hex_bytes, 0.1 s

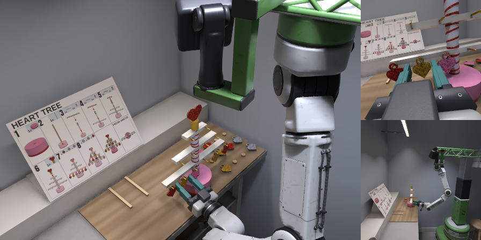R -22 859 818, -63 -17 76, 77 0 64, 49. Base. Camera 962, -3 58 81, 100 4 0

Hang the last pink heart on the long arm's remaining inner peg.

8188187AB8008008007B0800800800
